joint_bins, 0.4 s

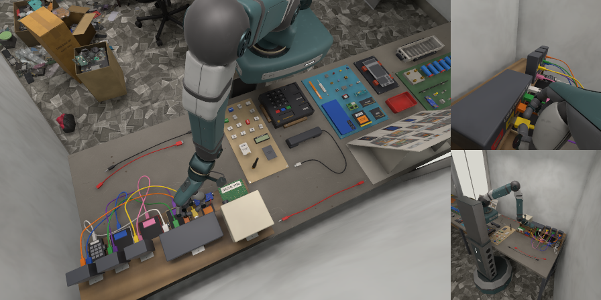R joints 52 57 121 -46 47, 405 -390 916, 54 2 -84, 3 -100 -1, 4, tips 17 33 107, 20 58 108, 7 45 62. Torso joints 800. Base. Camera 520 -355 1690, -33 18 -93, 40 92 3

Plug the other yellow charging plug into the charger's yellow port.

127 128 127 129 127 0 129 130 127 128 126 127 128 128 128 128 128 128 128
